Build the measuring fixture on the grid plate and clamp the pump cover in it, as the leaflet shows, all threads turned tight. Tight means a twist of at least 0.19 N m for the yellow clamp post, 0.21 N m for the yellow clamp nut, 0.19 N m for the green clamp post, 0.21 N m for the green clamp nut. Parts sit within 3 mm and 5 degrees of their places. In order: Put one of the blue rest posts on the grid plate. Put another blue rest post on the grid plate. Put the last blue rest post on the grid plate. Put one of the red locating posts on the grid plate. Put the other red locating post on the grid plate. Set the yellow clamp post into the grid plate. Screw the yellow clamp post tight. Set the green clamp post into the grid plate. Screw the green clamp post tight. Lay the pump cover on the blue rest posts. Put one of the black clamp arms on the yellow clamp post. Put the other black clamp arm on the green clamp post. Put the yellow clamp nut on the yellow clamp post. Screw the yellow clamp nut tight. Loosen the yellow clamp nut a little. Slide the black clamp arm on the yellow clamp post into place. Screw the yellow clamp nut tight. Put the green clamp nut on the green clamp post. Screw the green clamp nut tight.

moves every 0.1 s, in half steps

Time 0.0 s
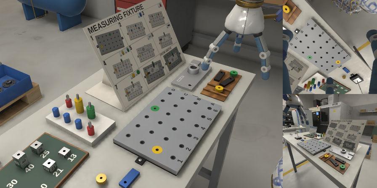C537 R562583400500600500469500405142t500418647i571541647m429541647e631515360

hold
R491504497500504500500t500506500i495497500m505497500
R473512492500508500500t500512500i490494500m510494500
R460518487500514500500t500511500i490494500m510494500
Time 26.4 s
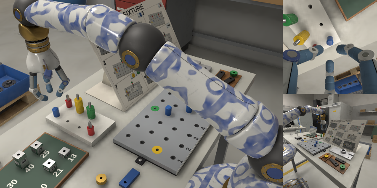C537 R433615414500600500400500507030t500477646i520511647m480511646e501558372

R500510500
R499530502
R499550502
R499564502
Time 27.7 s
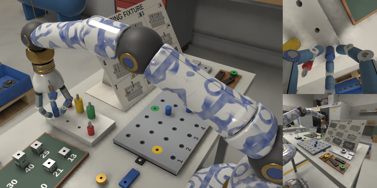C537 R432632415500600500400500507029t500478646i520511647m481511646e500560372

Ri495498500
Rt500504500i495498500m504498500
Ri496497500m504498500
Rt500504501i496497500
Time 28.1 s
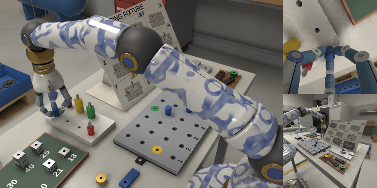C537 R432632415500600500400500507018t500483646i514509647m485508647e500560372

Rt500499500i500499499
Rt500504498i493496496m506497497
Rt500509495i487493492m512493493
Rt500513493i483491490m516491490
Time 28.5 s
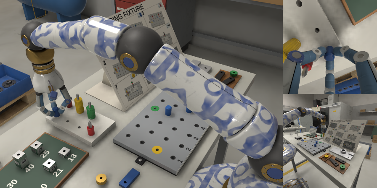C537 R432632415500600500400500507015t500484646i513508646m487507646e500560372

Rt500512494i484491491m515491491
hold
hold
R500490500m514492492
R500476500
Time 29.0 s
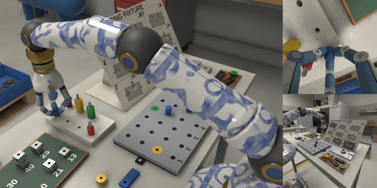C537 R432631415500600500400500507014t500484646i513508646m487507646e500560372

R504456500
R512438496
R536426488
R563424480
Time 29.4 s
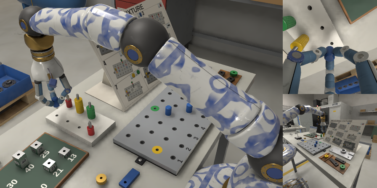C537 R436619413500600500400500507015t500484646i513508646m487507646e504553370

R587438472e568400455
R602460467
R609478464
R615488466
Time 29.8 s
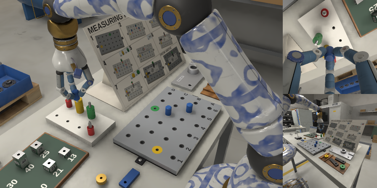C537 R456610407499600501400499507014t500484646i513508646m487507646e520532360

R615494466
R613498465
R613498465
R614498463
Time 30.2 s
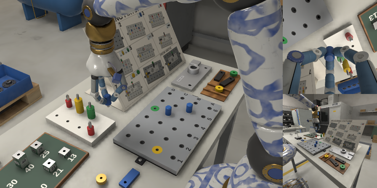C537 R480610399499600500400499507014t500484646i513508646m487507646e540520352

R614502463
R613506465
R613516465
R607530465
